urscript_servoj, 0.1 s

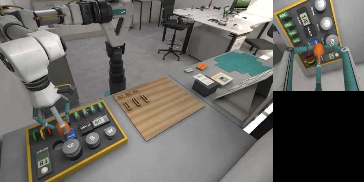R joints 104 68 -98 93 94 -90 73, 579 -485 140, 0 2 -100, 67 -74 -1, 35, tips 0 -23 198, 21 13 199, -21 13 199. Torso joints 315. Base. Camera 979 -419 598, -63 41 -65, 51 86 5
servoj([1.8096, 1.1845, -1.7166, 1.6268, 1.6484, -1.5733, 1.2752])
rq_move(203)
set_thumb([0.000, -0.023, 0.198])
set_index([0.021, 0.013, 0.199])
set_middle([-0.021, 0.013, 0.199])
set_torso([0.315])
set_base([0.000, 0.000, 0.0000])

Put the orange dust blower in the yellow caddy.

servoj([1.7540, 1.2108, -1.7272, 1.5561, 1.6125, -1.5170, 1.3556])
rq_move(225)
set_thumb([0.000, -0.009, 0.195])
set_index([0.002, 0.000, 0.192])
set_middle([-0.002, 0.001, 0.192])
set_base([0.000, 0.000, -0.0002])
